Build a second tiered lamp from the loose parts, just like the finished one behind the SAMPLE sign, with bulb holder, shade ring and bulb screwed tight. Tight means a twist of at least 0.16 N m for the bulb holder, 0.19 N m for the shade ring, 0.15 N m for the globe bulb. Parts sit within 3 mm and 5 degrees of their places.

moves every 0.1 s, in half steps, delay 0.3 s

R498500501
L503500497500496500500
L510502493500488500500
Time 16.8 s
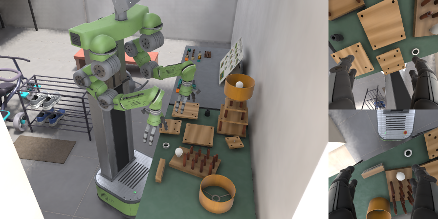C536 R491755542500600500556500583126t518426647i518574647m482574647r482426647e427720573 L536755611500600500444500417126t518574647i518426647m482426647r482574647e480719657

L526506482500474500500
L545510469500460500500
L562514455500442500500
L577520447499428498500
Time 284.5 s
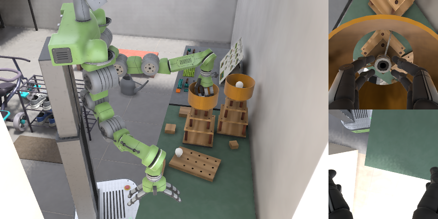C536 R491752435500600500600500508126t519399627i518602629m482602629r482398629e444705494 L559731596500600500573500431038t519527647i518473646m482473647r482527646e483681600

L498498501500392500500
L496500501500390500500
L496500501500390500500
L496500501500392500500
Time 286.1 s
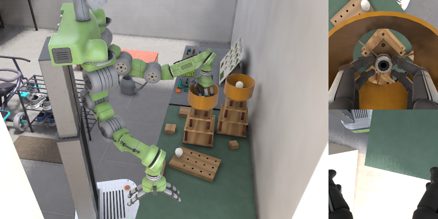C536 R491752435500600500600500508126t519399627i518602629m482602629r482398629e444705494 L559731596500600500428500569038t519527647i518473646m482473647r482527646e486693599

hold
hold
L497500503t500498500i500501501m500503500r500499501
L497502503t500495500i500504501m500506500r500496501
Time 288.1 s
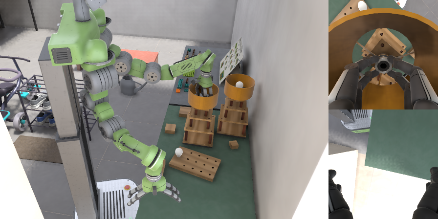C536 R491752435500600500600500508126t519399627i518602629m482602629r482398629e444705494 L559732596500600500486500599017t520516645i518483646m482484646r482518646e486692600

L498502501500610500500
L498500501500608500500
L496502501500608500500
L497502503500610500500
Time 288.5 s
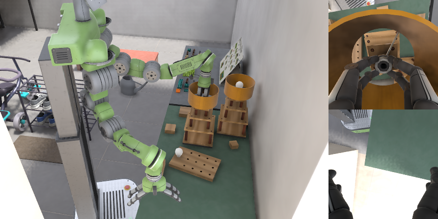C536 R491752435500600500600500508126t519399627i518602629m482602629r482398629e444705494 L559732596500600500560500580017t520516645i518483646m482484646r482517646e485690600

L497502503500610500500
L498502501500608500500
L498500501500608500500
L498500501500610500500
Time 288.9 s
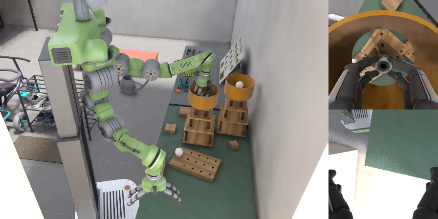C536 R491752435500600500600500508126t519399627i518602629m482602629r482398629e444705494 L559732596500600500597500523017t520516645i518483646m482484646r482517646e484687600

L497502503500610500500
L496502501499610498500
L496502501499608498500
L498502501500610500500
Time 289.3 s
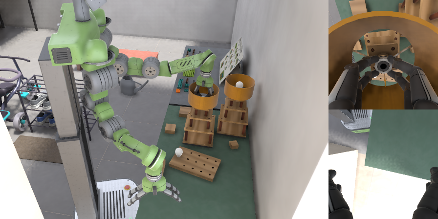C536 R491752435500600500600500508126t519399627i518602629m482602629r482398629e444705494 L559732596499600500580500440017t520516645i518483646m482484646r482517646e484684600

L499502502500610500500
L498502501500610500500
L498502501500610500500
L498502501500602500500
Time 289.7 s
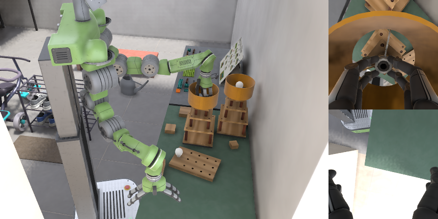C536 R491752435500600500600500508126t519399627i518602629m482602629r482398629e444705494 L559732596500600500524500403017t520516645i518483646m482484646r482517646e483680600

L496502501500566500500
Li501534481m501535481r501465481
Li501534481m501535481r501465481
Li501534481m501535481r501465481
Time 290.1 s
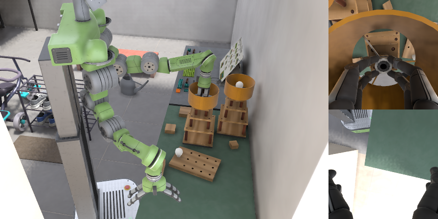C536 R491752435500600500600500508126t519399627i518602629m482602629r482398629e444705494 L559732596500600501457500410017t520516645i518483646m482484646r482517646e482677600

Lt499482492i501527487m501527487r501473487
L498500501t499494498i500510497m500510497r500490497
L498498501t500501500i500499500m500499500r500501500
Lt500501500
L497496503t500501500i500499500m500499500r500501500
Lt500502500i500499500m500499500r500501500
L498494501500492500500t499506500i500494500m500494500r500505500
L498494501500456500500t499509500i500492500m500491500r500508500
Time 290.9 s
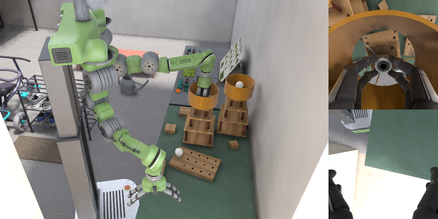C536 R491752435500600500600500508126t519399627i518602629m482602629r482398629e444705494 L559732596500600500457500410022t520519646i518481646m482481646r482520646e482677600

L498496501499418498500i500492500m500491500
L497498503499396498500t499503500i500497500m500495500r500503500
L496500501500390500500m500499500
L499498502500390500500t500499501m500501500
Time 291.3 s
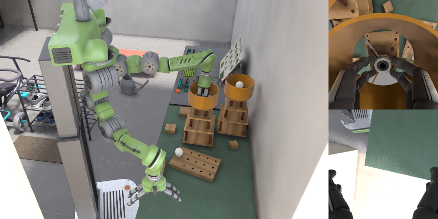C536 R491752435500600500600500508126t519399627i518602629m482602629r482398629e444705494 L559731596500600500485500401037t519527646i518474646m482473647r482527646e483678600

L499498502500392500500
L497498503500392500500
L496498501499390498500
L496498501499390498500
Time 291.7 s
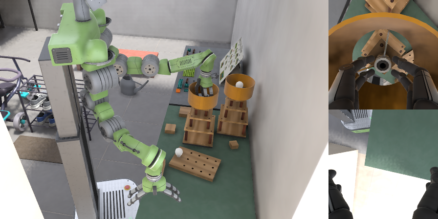C536 R491752435500600500600500508126t519399627i518602629m482602629r482398629e444705494 L559731596500600500559500419038t519527647i518473646m482472647r482527646e483682600

L496500501500390500500
L498498501500390500500
L498498501500392500500
L499500502500392500500
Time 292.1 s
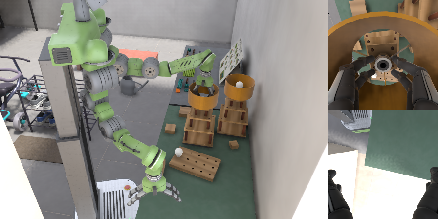C536 R491752435500600500600500508126t519399627i518602629m482602629r482398629e444705494 L559731596500600500599500485038t519527647i518473646m482473647r482527646e484686600

L497500503500390500500
L496498501500390500500
L496498501500392500500
L498498501500392500500
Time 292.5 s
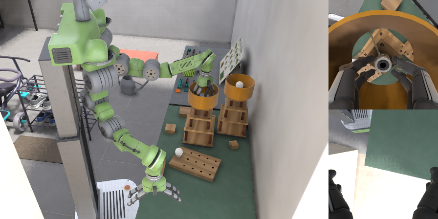C536 R491752435500600500600500508126t519399627i518602629m482602629r482398629e444705494 L559731596500600500580500560038t519527647i518473646m482473647r482527646e485689599

L497500503500390500500
L499498502499390498500
L497498503499392498500
L496498501498392501500
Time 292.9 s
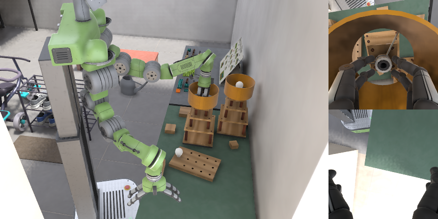C536 R491752435500600500600500508126t519399627i518602629m482602629r482398629e444705495 L559731596500600501505499600038t519527647i518473646m482473647r482527646e486691599

L496498501498390501500
L496498501500390500500
L498498501500398500500
L498498501500436500500
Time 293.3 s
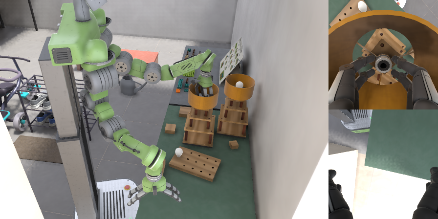C536 R491752435500600500600500508126t519399627i518602629m482602629r482398629e444705494 L559731596500600500433500574038t519527647i518473646m482473647r482527646e486693600

L497498503500474500500
hold
hold
L496500501t500496500i500503500m500503500r500498500
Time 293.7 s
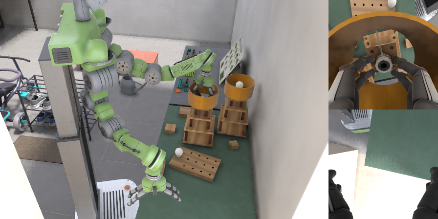C536 R491752435500600500600500508126t519399627i518602629m482602629r482398629e444705495 L559731596500600500410500543038t519527647i518473646m482473647r482527646e487694599

L496502501t500494500i500505500m500505500r500495500
Lt500494500m500505500
Lt500494500i500505500m500505500r500495500
Lt500494500i500505500m500505500r500495500
Lt500494500i500505500m500505500
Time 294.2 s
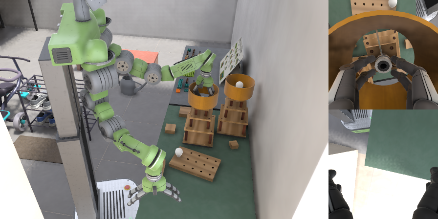C536 R491752435500600500600500508126t519399627i518602629m482602629r482398629e444705494 L559732596499600500410499543029t519521647i518477646m482477647r482524646e487694599

Lt500500499i500505500m500501500r500495500
Lt500494498i500506498m500508498r500493498
Lt500484493i500520492m500522491r500480492
L499500502499508498500t500475488i500531484m500534483r500468484
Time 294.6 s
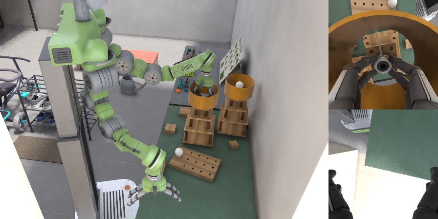C536 R491752435500600500600500508126t519399627i518602629m482602629r482398629e444705494 L559731596500600500410500543021t519518648i518481647m482479647r482520647e487694599

L499500502499544498500t499474486i500534481m500536480r500465481
L496502501500584500500t499475487m500535481
L496502501500606500500
L496502501500608500500
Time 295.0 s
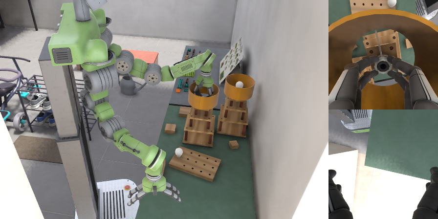C536 R491752435500600500600500508126t519399627i518602629m482602629r482398629e444705494 L559732596500600500420500560015t520514646i518483646m482482646r482518645e486695600

L497502503500610500500
L498502501500610500500
L498502501500610500500
L496502501500610500500
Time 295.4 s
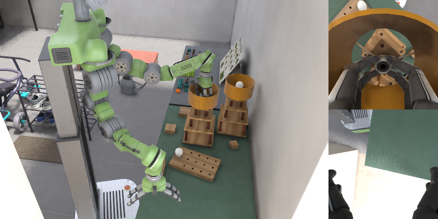C536 R491752435500600500600500508126t519399627i518602629m482602629r482398629e444705494 L559732596500600500476500597015t520514646i518483645m482482646r482518645e486693600

L496502501500610500500
L496502501500608500500
L498502501500608500500
L496502501500610500500
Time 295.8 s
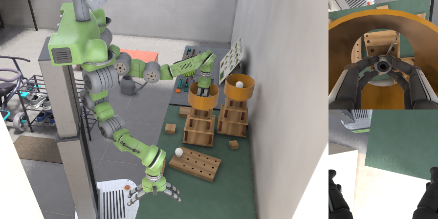C536 R491752435500600500600500508126t519399627i518602629m482602629r482398629e444705494 L559732596500600500552500585015t520514645i518483645m482482646r482518645e485691600

L496502501500610500500
L496502501500610500500
L498502501500608500500t498477489i501533482m501534482r501466482
L498502501500608500500
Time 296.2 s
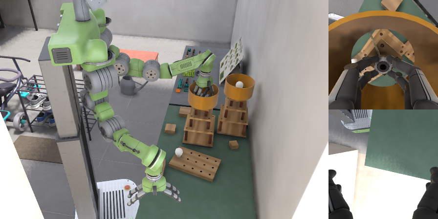C536 R491752435500600500600500508126t519399627i518602629m482602629r482398629e444705494 L559732596500600500599500514015t520514645i518483645m482482646r482518645e484688600

L496502501500610500500
L496502501500610500500
L496502501500610500500
L496502501500610500500
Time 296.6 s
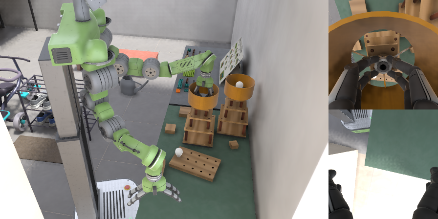C536 R491752435500600500600500508126t519399627i518602629m482602629r482398629e444705494 L559732596500600500586500448015t520514646i518483645m482482646r482517645e484685600

L496502501500608500500
L496502501500610500500
L496502501500610500500
L496502501500602500500
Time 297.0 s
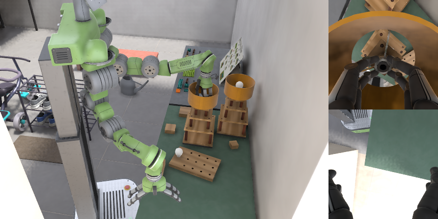C536 R491752435500600500600500508126t519399627i518602629m482602629r482398629e444705494 L559732596500600500524500403015t520514646i518483645m482482646r482517645e483682600

L496502501498566501500
L497502503498526501500i501533482m501534482r501467482
L499500502500504500500i501533482m501534482r501467482
Li501533482m501534482r501467482
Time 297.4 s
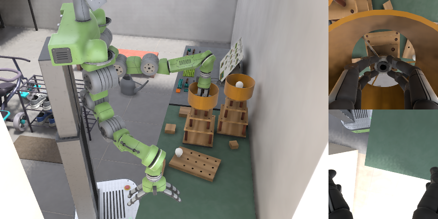C536 R491752435500600500600500508126t519399627i518602629m482602629r482398629e444705494 L559733596500600500458500409015t520514646i518483645m482482646r482517645e482679600

Lt499482492i501526488m501527488r501474488
Lt499494498i500509497m500510497r500490497
Lt500501500i500499500m500499500r500501500
L497498503t500501500m500499500
L497496503t500501500i500499500m500499500r500501500
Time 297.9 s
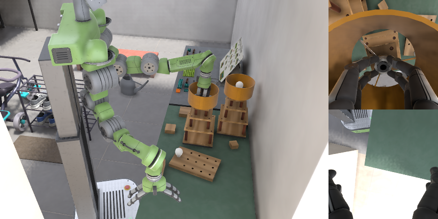C536 R491752435500600500600500508126t519399627i518602629m482602629r482398629e444705494 L559732596500600500456500410019t520516646i518481646m482480646r482519646e482679600

Lt500502500i500499500m500499500r500501500
L498494501500492500500t499507500i500495500m500495500r500505500
L498494501500456500500t499511500i500491500m500492500r500509500
L496496501500416500500t499510500i500491500m500492500
L496498501500394500500t499504500i500496500m500497500r500503500
L497498503500392500500m500501500
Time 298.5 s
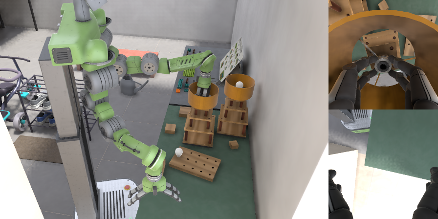C536 R491752435500600500600500508126t519399627i518602629m482602629r482398629e444705494 L559732596500600500461500408027t520521646i518478646m482477646r482523646e483679600

L499498502499392498500i500501500
L499500502500390500500
L496500501500390500500
L496498501500392500500
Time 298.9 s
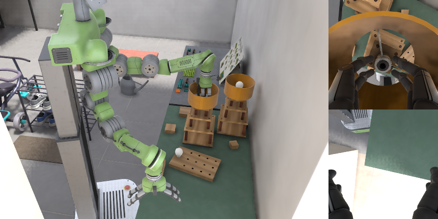C536 R491752435500600500600500508126t519399627i518602629m482602629r482398629e444705494 L559732596500600500533500406040t519527646i518472646m482472646r482528646e483683600

L496498501500392500500
L498498501500390500500
L498500501500390500500
L499500502500392500500
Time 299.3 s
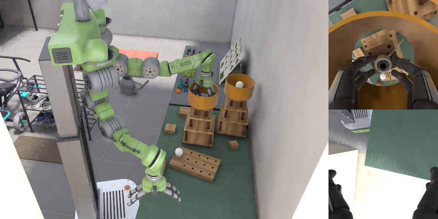C536 R491752435500600500600500508126t519399627i518602629m482602629r482398629e444705494 L559732596500600500590500457039t518527646i518472646m482473646r482527646e484686600

L499498502500392500500
L497498503500390500500
L496498501500390500500
L496498501500390500500
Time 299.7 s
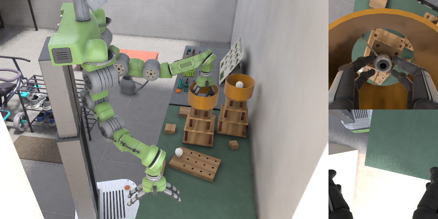C536 R491752435500600500600500508126t519399627i518602629m482602629r482398629e444705494 L559732596500600500594500533039t518527646i518472646m482473646r482527646e485689600

L496498501500392500500
L497498503500392500500
L498498501500392500500
L496500501500390500500
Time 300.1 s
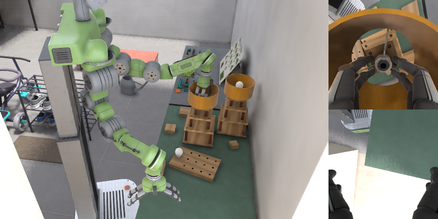C536 R491752435500600500600500508126t519399627i518602629m482602629r482398629e444705494 L559732596500600500543500590039t518527646i518472646m482473646r482527646e485692600

L498498501500390500500
L497500503500392500500
L497498503499392498500
L496498501499398498500
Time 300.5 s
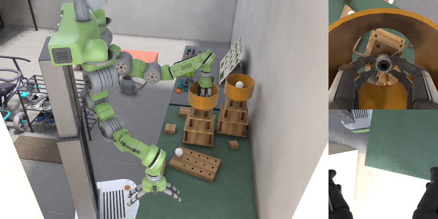C536 R491752435500600500600500508126t519399627i518602629m482602629r482398629e444705494 L559732596500600500457500590039t518527646i518472646m482473646r482527646e486694599

L498496501500434500500
L496498501
L497500503500496500500
hold
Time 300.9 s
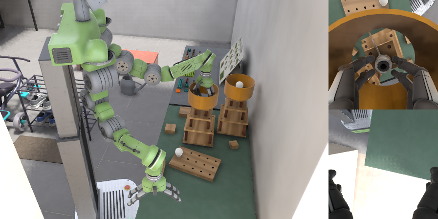C536 R491752435500600500600500508126t519399627i518602629m482602629r482398629e444705494 L559732596500600500412500547039t518527646i518472646m482473646r482527646e487695599

hold
L496500501t500498500i500502500m500502500r500498500
Lt500495500i500504500m500505500r500496500
L496500501
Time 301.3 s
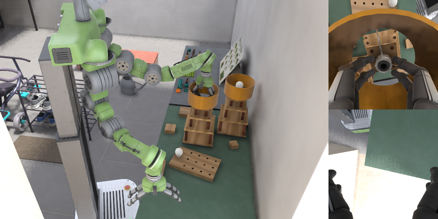C536 R491752435500600500600500508126t519399627i518602629m482602629r482398629e444705494 L559732596500600500410500543039t518527646i518472646m482473646r482527646e487695599

Lt500495500i500504500m500505500r500496500
Lt500495500i500504500m500505500r500496500
Lt500495500i500504500m500505500
Lt500501500i500504500m500501500r500496500
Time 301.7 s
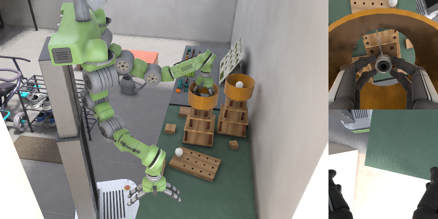C536 R491752435500600500600500508126t519399627i518602629m482602629r482398629e444705494 L559732596500600500410500543030t518522646i518476646m482478646r482523646e486695599

Lt500501500i500504501
Li500504501r500501501
L496500501500506500500t500498500i500501500m500502500r500499500
L496502501500542500500t500489496i500514494m500516494r500485494
